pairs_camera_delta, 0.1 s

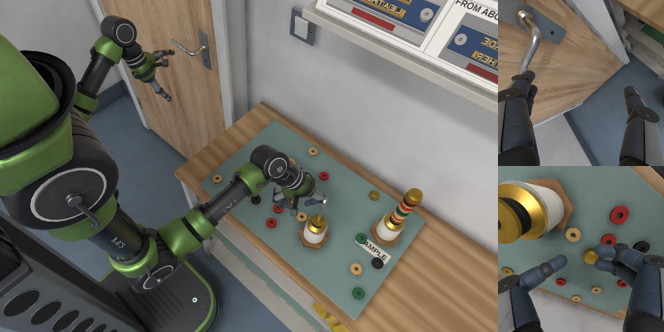R 140 110 993, 10 50 86, -99 -7 15, 36, tips 0 -27 130, 12 26 130, -12 26 131. L -268 -300 1142, 38 -3 92, -2 100 4, 126, tips 0 75 145, 12 -74 147, -12 -74 147. Base. Camera 1775, -2 -56 -83

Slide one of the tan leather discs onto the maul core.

R: position x=+18 y=+16 z=+13 rotation rx=-3.4 ry=-3.2 rz=-2.6 grip=+1 thumb thumb_x=+0 thumb_y=+0 thumb_z=+0 index index_x=+0 index_y=+0 index_z=+0 middle middle_x=+0 middle_y=+0 middle_z=+0 | L: position x=+0 y=+0 z=+0 | base forward=+0 left=+0 turn_left=+0.0
